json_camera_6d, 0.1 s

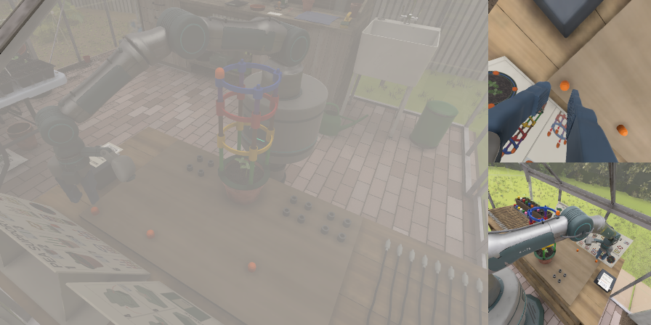R -439 102 813, -3 75 66, 100 2 2, 33. Base. Camera 1533, 4 -75 -66
{"arm": {"position": [-0.439, 0.102, 0.813], "rotation": [-0.007, -0.660, 0.751, 1.000, 0.018, 0.025], "gripper": 0.033}, "base": [0.000, 0.000, 0.000]}

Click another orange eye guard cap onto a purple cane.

{"arm": {"position": [-0.440, 0.117, 0.825], "rotation": [-0.004, -0.658, 0.753, 0.999, 0.025, 0.027], "gripper": 0.033}, "base": [0.000, 0.000, 0.000]}
